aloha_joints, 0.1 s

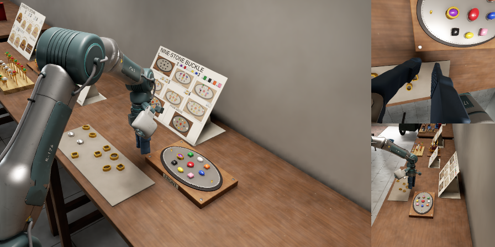R joints -18 41 85 -9 62 -128, 603 150 91, -9 -17 -98, -49 -85 19, 28. Torso joints 158. Base. Camera -77 -452 785, 71 46 -54, 58 -81 7
[-0.313, 0.711, 1.488, -0.155, 1.083, -2.228, 0.31, 0.158, 0.000, 0.000, 0.000]

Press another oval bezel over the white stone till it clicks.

[-0.397, 0.677, 1.574, -0.145, 1.061, -2.124, 0.31, 0.158, 0.000, 0.000, 0.000]
